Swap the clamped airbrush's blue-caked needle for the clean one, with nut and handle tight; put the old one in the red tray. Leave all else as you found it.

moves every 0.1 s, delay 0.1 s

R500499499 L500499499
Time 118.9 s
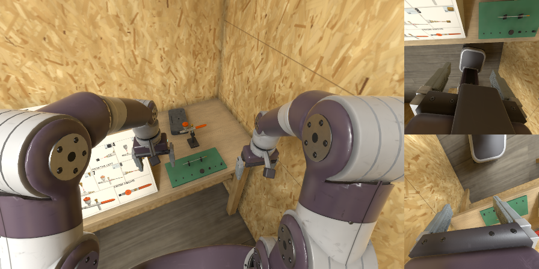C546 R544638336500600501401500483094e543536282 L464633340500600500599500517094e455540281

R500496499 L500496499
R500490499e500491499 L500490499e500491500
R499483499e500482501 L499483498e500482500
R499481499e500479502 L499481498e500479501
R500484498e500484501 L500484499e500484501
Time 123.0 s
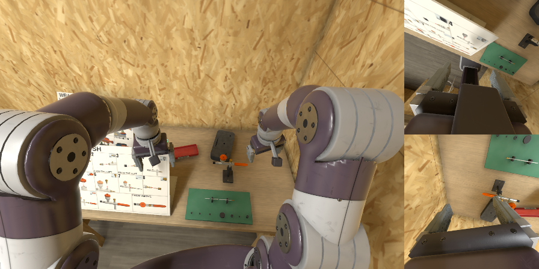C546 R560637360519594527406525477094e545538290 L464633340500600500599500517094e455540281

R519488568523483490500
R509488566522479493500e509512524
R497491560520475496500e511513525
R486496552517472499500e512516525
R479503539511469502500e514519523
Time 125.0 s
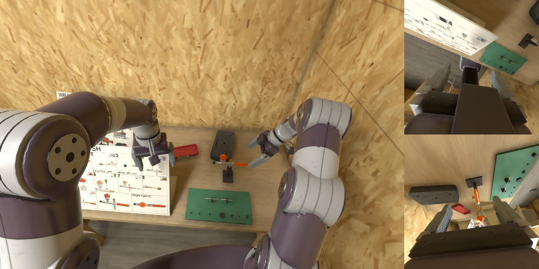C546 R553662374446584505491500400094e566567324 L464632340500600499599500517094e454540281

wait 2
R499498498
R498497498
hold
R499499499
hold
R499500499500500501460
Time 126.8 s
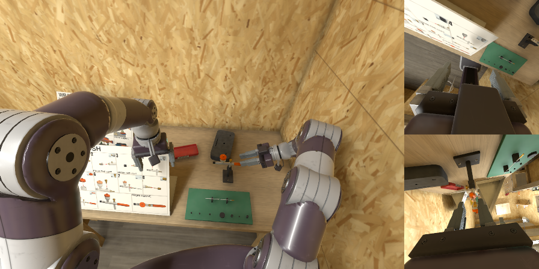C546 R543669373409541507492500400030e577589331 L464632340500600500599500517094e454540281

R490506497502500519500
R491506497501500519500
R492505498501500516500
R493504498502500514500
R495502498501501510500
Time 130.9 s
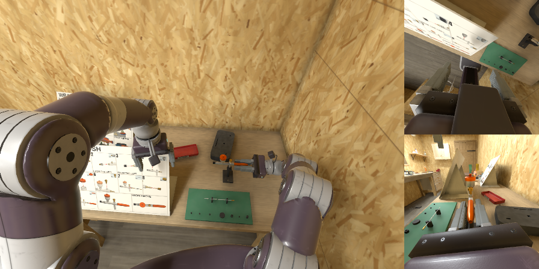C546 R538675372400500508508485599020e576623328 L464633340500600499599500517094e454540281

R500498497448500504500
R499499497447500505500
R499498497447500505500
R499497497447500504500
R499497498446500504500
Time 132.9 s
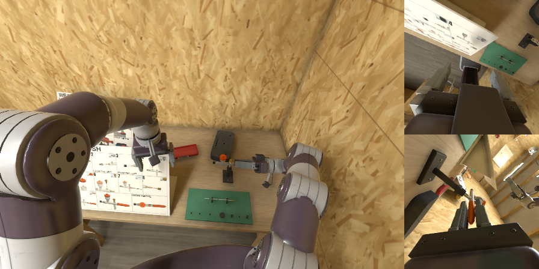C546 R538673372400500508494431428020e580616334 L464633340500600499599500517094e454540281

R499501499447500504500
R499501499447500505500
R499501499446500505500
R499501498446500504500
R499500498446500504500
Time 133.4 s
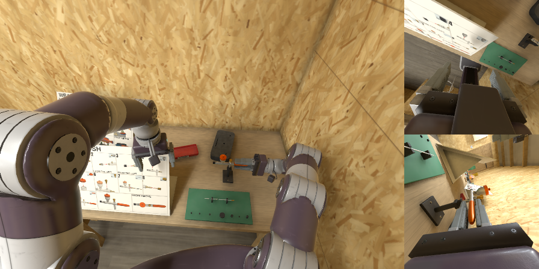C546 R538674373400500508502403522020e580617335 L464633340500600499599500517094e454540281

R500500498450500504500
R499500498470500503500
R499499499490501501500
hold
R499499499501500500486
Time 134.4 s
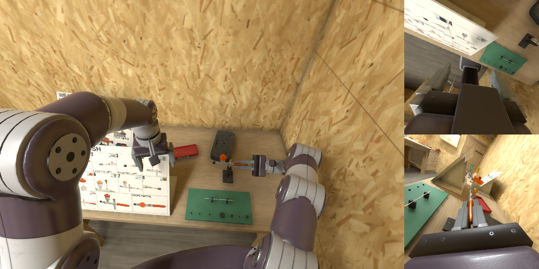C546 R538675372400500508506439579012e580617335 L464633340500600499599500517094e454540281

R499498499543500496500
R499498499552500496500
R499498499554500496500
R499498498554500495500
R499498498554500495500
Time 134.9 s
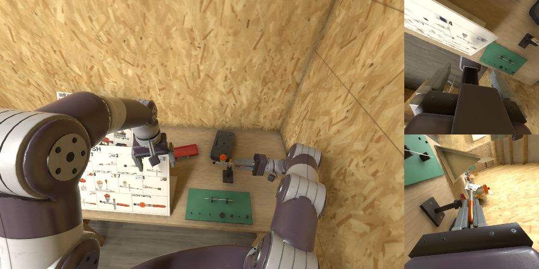C546 R538674373400500508501400506012e580617335 L464633340500600499599500517094e454540281

R499498498554500495500
R499498497553500495500
R499499497553500495500
R499499497554500495500
R499500497554500495500
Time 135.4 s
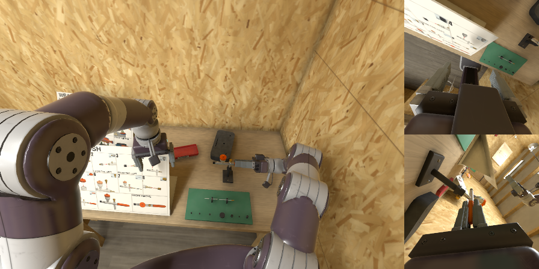C546 R538673372400500508494444417012e579616334 L464633340500600499599500517094e454540281

R499500497553500495500
R499501497554500495500
R499501497554500495500
R499501497554501495500
R499502498554501495500
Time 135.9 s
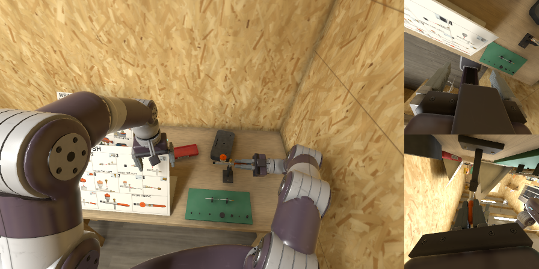C546 R538673371400500508493543410012e579617333 L464633340500600499599500517094e454540281

R499502498554501495500e501500500
R499502498554501495500
R499502499553501495500
R499502499554501495500
R499502500555501495500
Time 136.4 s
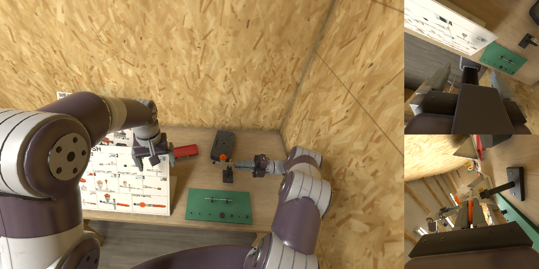C546 R538674370400500508499600491012e579617332 L464633340500600499599500517094e454540281

R499502500554501495500
R499501501553501495500
R499501501553501496500
R499501501554501496500
R500500501554501495500
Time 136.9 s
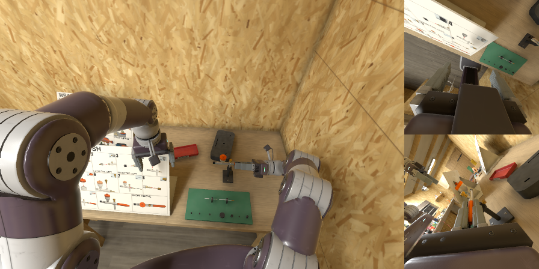C546 R538675371400500508506558581012e578620330 L464633340500600499599500517094e454540281

R500500501553501496500
R499499501550500496500
R499499500531501497500
R499499500511501499500
R499499499502500500500
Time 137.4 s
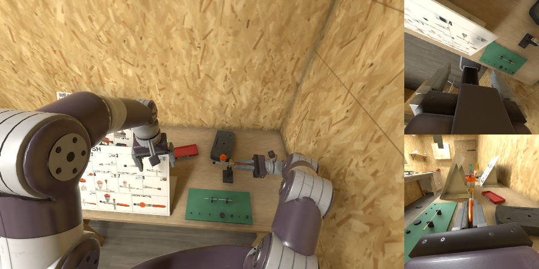C546 R538675372400500508508483598012e577622328 L464633340500600499599500517094e454540281

hold
R499499499500501500514
R499499499500501500508
hold
hold
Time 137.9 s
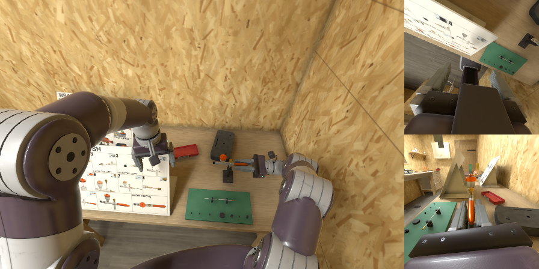C546 R538675372400500509508483598020e577622328 L464633340500600499599500517094e454540281

R500499499496500501500
R499499498477500502500
R499499497457500503500
R499498497448500504500
R499498497446500505500
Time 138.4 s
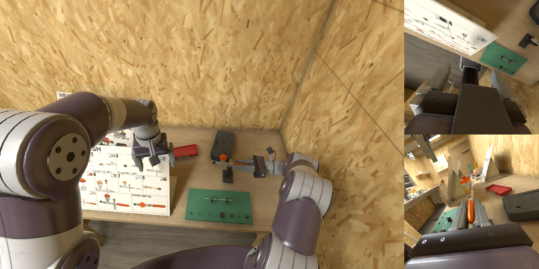C546 R538675371400500509508527596020e577621329 L464633340500600499599500517094e454540281

R499498497446500504500
R499498498447500504500
R499497498447500504500
R499497498447500504500
R499497499446500505500
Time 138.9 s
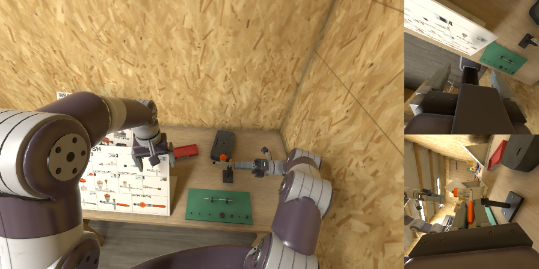C546 R538674371400500508502597526020e578618331 L464633340500600499599500517094e454540281

R499497499446500505500
R500497499446500504500
R500497500447500504500
R499497500447500504500
R499498500447500504500
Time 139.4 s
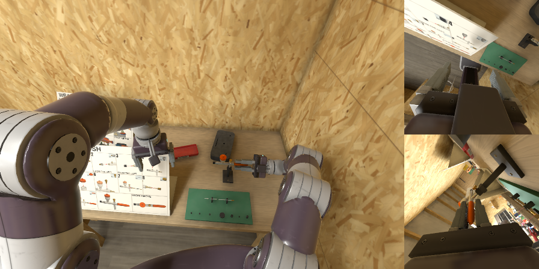C546 R538674371400500508494571430020e579616332 L464633340500600499599500517094e454540281

R499498501446500504500
R499498501447500504500
R499499501447500504500
R499500500447500505500
R500499500447500505500
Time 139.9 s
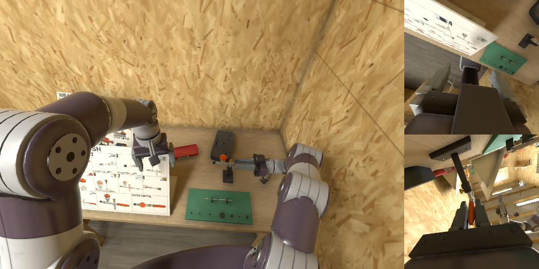C546 R538673372400500508492476403020e579616334 L464633340500600499599500517094e454540281

R500500501446500504500
R499500500446500504500
R499500500447500505500
R499501500446500505500
R499501499446500504500
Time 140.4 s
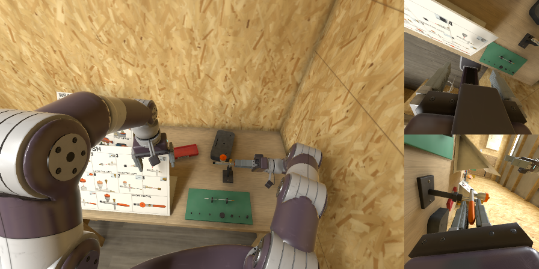C546 R538674373400500508498404471020e580617334 L464633340500600499599500517094e454540281

R499501498447500504500
R499501498446500504500
R499500498447500504500
R499500498450501504500
R499500498470501503500
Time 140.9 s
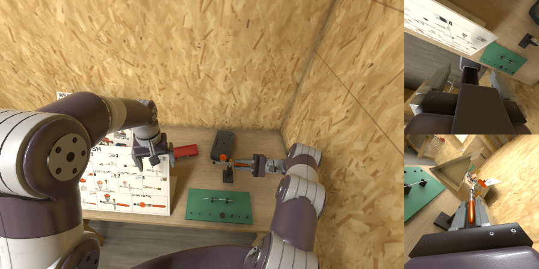C546 R538675372400500508505426567020e580617335 L464633340500600499599500517094e454540281

R499499499490500501500
hold
R499499499500500500486
hold
hold
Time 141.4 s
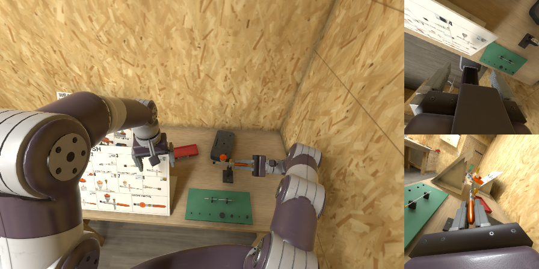C546 R538675372400500508507440580012e580617335 L464633340500600499599500517094e454540281

hold
R500499498505500500500
R500498499524500498500
R500498499543500497500
R500497499552500496500
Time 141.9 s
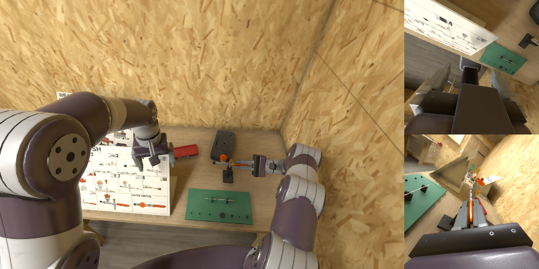C546 R538675372400500508505422562012e580617335 L464633340500600499599500517094e454540281

R500497499553500496500
R500497498554500496500
R500498498554500495500
R499498497554500495500
R499498497554500495500
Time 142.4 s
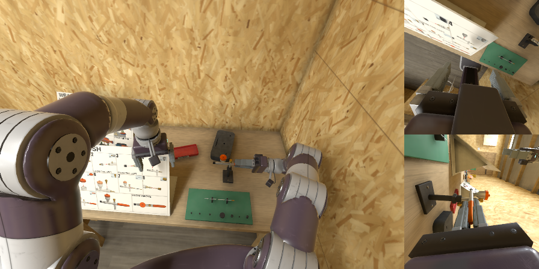C546 R538674373400500508497406465012e580617334 L464633340500600499599500517094e455540281

R499499497554500495500
R499499497553500495500
R499500497553500495500
R500500497554500495500
R499501497553500495500
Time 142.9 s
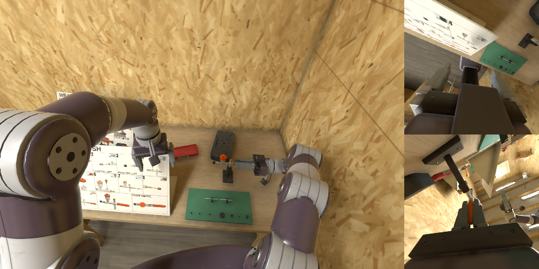C546 R538673372400499508492482402012e579616334 L464633340500600500599500517094e454540281

R499501497554501495500
R500502497554501495500
R500502498554500495500
R500502498554501495500e501500500
R500502499554501495500
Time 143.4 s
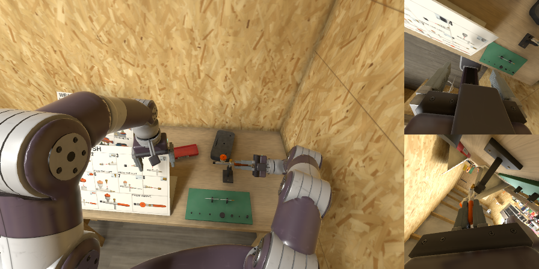C546 R538673371400500507495576435012e579617332 L464633340500600500599500517094e455540281

R500502499554501495500
R500502500554501495500
R500502500554501495500
R500502500554501495500
R500501501554501495500
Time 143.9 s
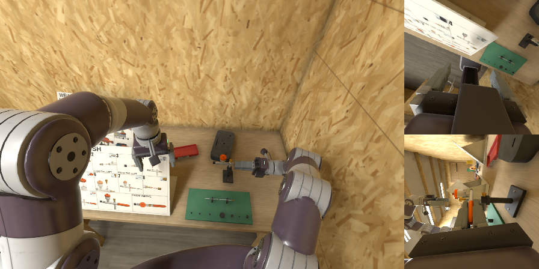C546 R538675371400500508502595532012e579618331 L464633340500600499599500517094e454540281

R500501501553501496500
R500501501553501496500
R500500501554501496500
R500500502554501496500
R500499501550501496500
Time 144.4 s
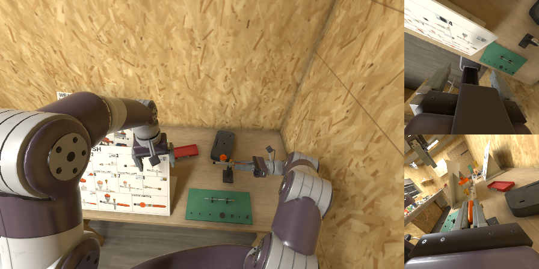C546 R538675371400500508508520598012e578621329 L464633340500600499599500517094e455540281

R500499500530501497500
R500499500511500499500
hold
R500499499500501500500
hold
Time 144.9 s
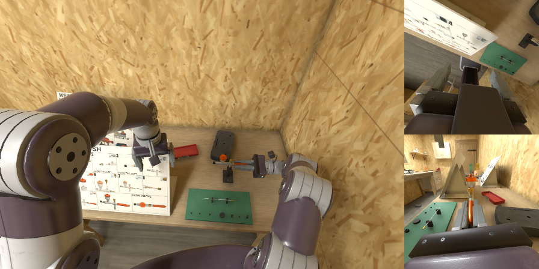C546 R538675372400500508508483598012e577623329 L464633340500600499599500517094e454540281

R500499499500500500514
R500499499500501500508
hold
hold
R498499499496500500500
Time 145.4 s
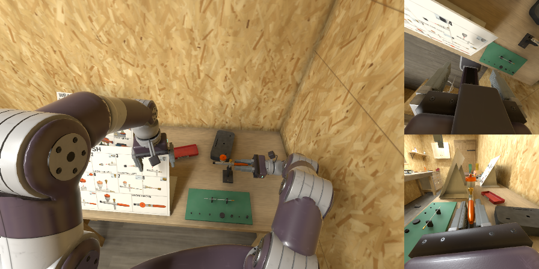C546 R538675372400500509509483598020e577622328 L464633340500600499599500517094e454540281

R498499498477500502500
R499499497457500504500
R500499497448500505500
R499498497446500504500
R499498497446500504500
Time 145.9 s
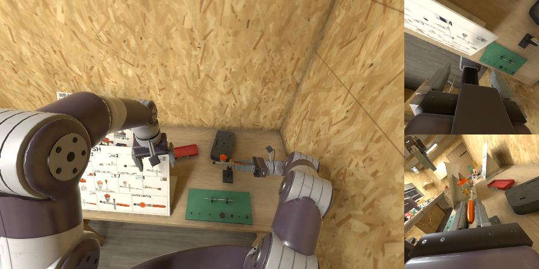C546 R538675371400500509507547588020e577621329 L464633340500600499599500517094e454540281

R499497498447500504500
R499497498446500504500
R499497498447500505500
R499497498446500505500
R499497499446500504500
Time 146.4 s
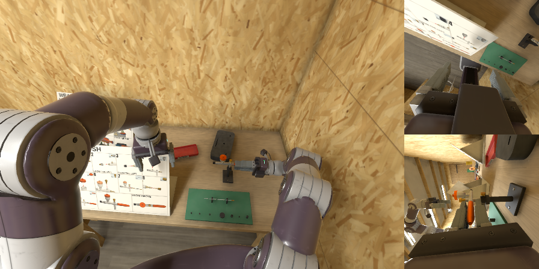C546 R538674370400500508500600505020e579618331 L464633340500600499599500517094e454540281

R499497500447500504500
R499497500447500504500
R499497500446500504500
R500498500447500504500
R500498500447500505500
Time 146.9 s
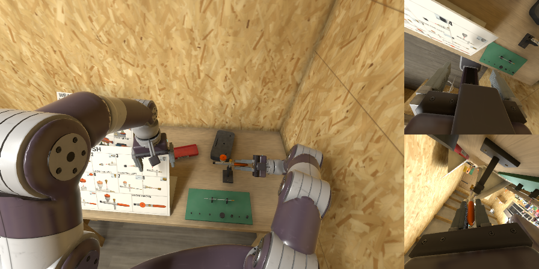C546 R538673371400500508493555417020e579616333 L464633340500600499599500517094e454540281

R499498501446500505500
R499499501446500504500
R499499501446500504500
R499500501447500504500
R499500500447500505500
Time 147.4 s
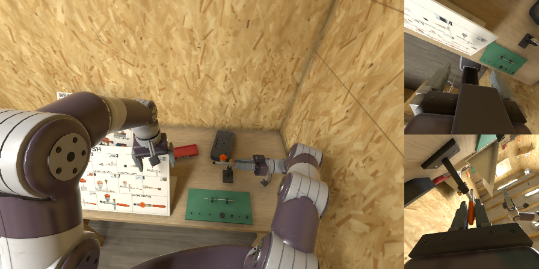C546 R538673372400500508493456410020e580616334 L464633340500600499599500517094e454540281

R500500500446500505500
R500500500446500504500
R499501499447500504500
R499501499447500505500
R499501499447500505500
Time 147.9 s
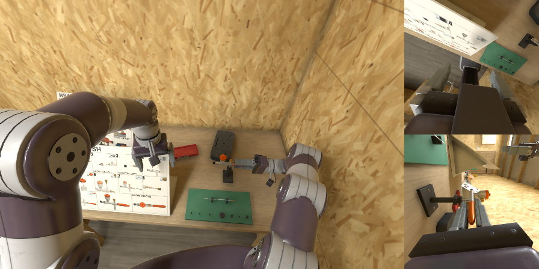C546 R538674373400500508499400492020e580617334 L464633340500600499599500517094e454540281

R499501498446500504500
R499500498447500504500
R499500498451500504500
R499500498469500503500
hold
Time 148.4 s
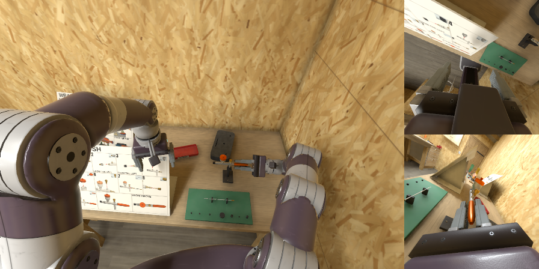C546 R538675372400500508506436577020e580617335 L464633340500600499599500517094e454540281

hold
R499499499501500500486
hold
hold
hold
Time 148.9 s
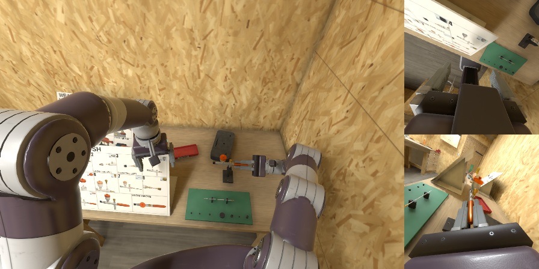C546 R538675372400499508507439579012e580618335 L464633340500600499599500517094e454540281

R499499499503501499500
R499498499522501498500
R499498499542500497500
R500497499551500496500
R500497499553501496500
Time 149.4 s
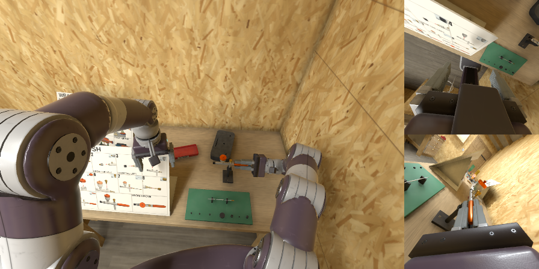C546 R538675372400500508504412547012e580617335 L464633340500600499599500517094e454540281

R500498498553501496500
R500498498552500495500
R500498497552500495500
R500498497552500496500
R500499497552500496500
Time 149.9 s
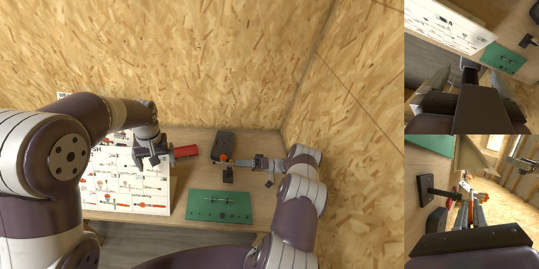C546 R538673373400500508496413450012e580617334 L464633340500600499599500517094e455540281

R500499497552500496500
R500500497552500495500
R500500497552501495500
R500501497552501496500
R500501497552500495500
